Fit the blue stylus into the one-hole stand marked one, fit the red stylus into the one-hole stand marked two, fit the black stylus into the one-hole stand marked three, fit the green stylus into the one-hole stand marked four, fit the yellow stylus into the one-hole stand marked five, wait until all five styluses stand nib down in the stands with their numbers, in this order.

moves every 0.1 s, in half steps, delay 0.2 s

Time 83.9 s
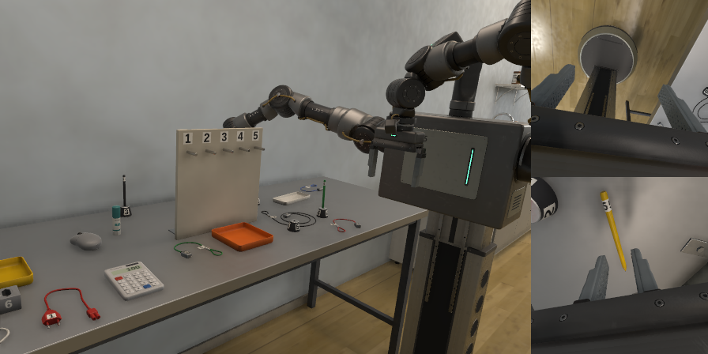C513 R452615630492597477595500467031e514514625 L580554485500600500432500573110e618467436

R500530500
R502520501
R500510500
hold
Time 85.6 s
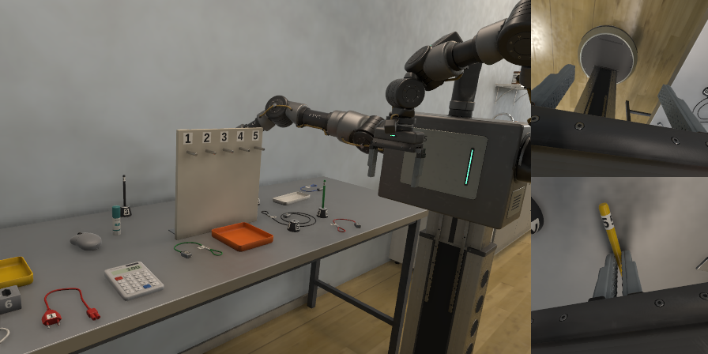C513 R451624630492597477594500466008e513523625 L579554485500600500432500573110e618467436

R509430506500482500500
R514436514500466500500
R521456517501454498500
R528478516503446499500
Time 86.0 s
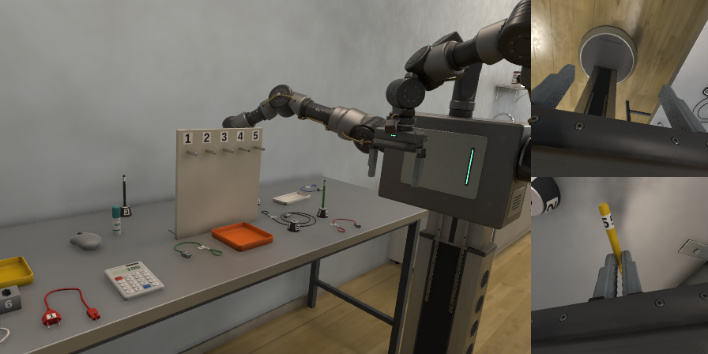C513 R453608631495597476598501480008e515510624 L580554485500600500432500573110e618467436

R536488512506444500500
R540488508510444502500
R543486505512444503500e496452468
R546488503512444503500e497450464
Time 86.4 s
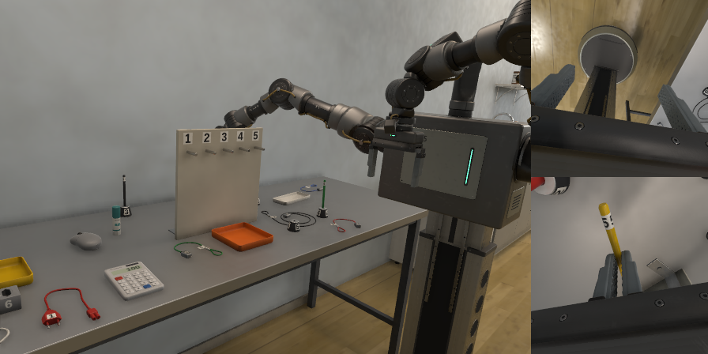C513 R460605634504598481598501521008e515504621 L579554485500600500432500573110e618467436

R546488503511446504500e501450466
R547490502512448507500
R548490500513448510500
R549488496513446512500
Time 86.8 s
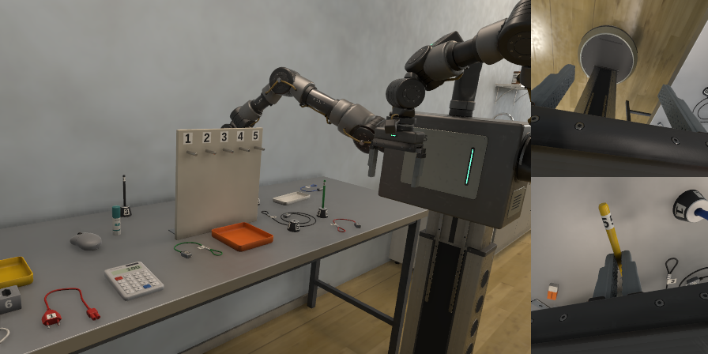C513 R470603635505600492580500559008e515492613 L580554485500600500432500573110e618467436

R551486492512446513500
R549488492509448515500
R549490490508448516500
R550490488508446518500
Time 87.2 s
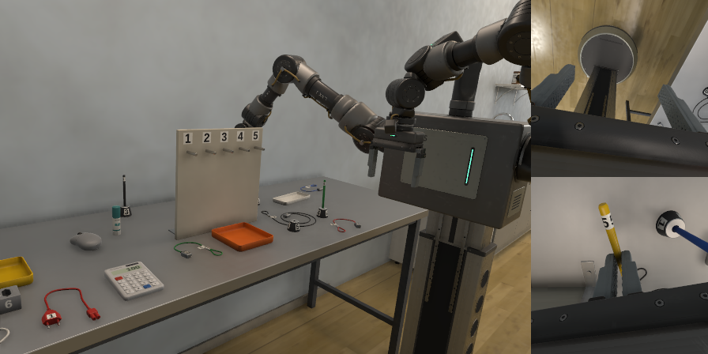C513 R479600634498600501554500584008e517484607 L580554485500600500432500573110e618467436

R549488485506446517500e523466490
R550488483503448519500e525472502
R551488482502450522500
R551488480499448523500
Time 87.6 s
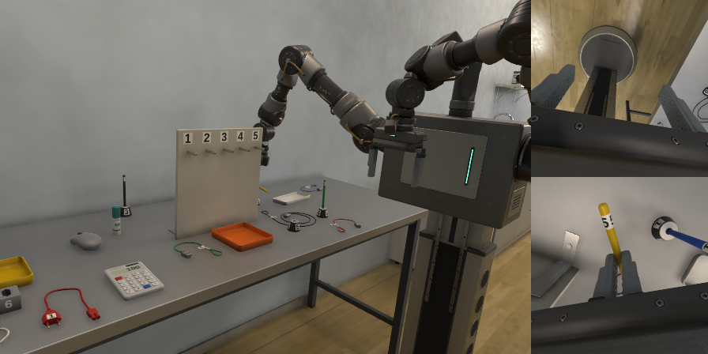C513 R491598630481598502512500599008e523474604 L580554485500600500432500573110e618467436

R550490477497448523500
R550490477495448522500
R551490475492450520500
R552488472489450522500
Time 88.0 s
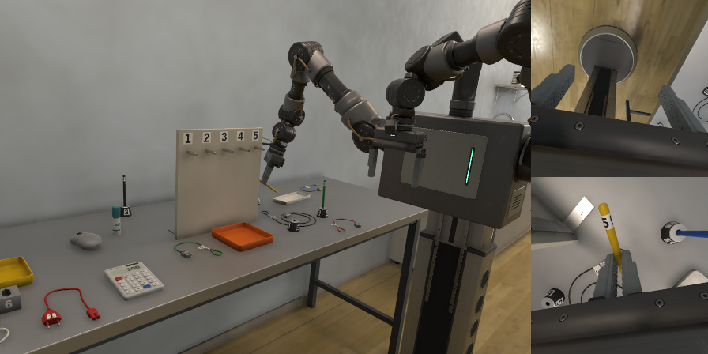C513 R502595626465593491473500596008e533471614 L580554485500600500432500573110e618467436

R551488469488448523500
R554488468485448522500e545518555
R554490468483450521500
R552490467482450519500
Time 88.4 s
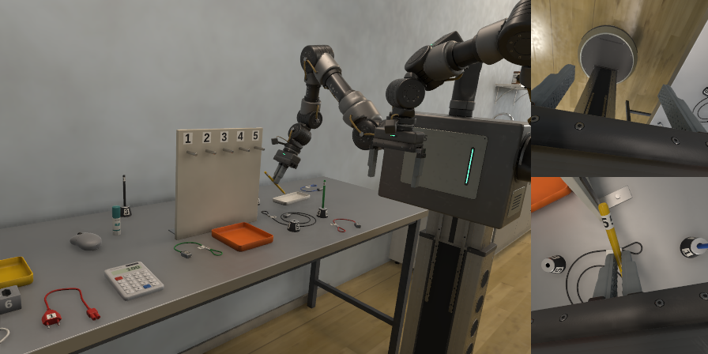C513 R514592619458585467439500579008e545473627 L580554485500600500432500573110e618467436

R553490465478450517500
R552488467474450516500
R552490467472450515500
R552490467471450512500
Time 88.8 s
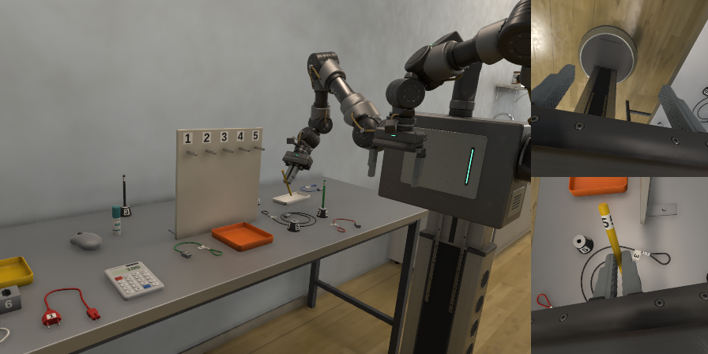C513 R524590612463574444417500555008e550477634 L580554485500600500432500573110e618467436

R548490467470452510500
R545492469469454507500
R541492469466454504500
R535494473465456501500
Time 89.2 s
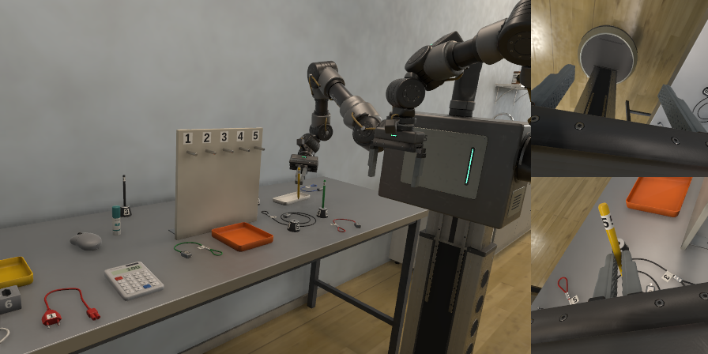C513 R536588605485553417402500518008e550487642 L580554485500600500432500573110e618467436

R526496478468462500500
R519498484470468499500
R511500489477476497500
R506500491486484498500
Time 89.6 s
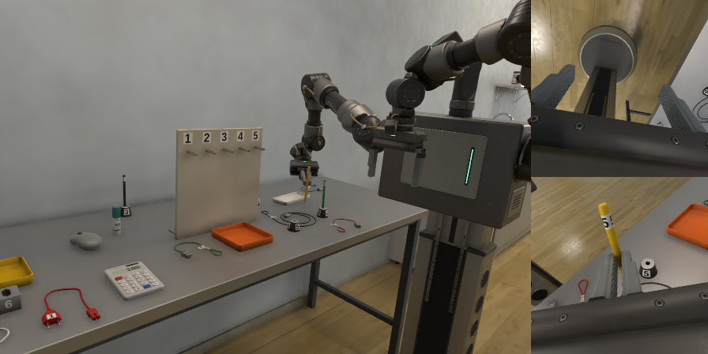C513 R542587600509533406400500491008e547496645 L580554485500600500432500573110e618467436

R504500495494492500500
R501500498498498499500
hold
hold
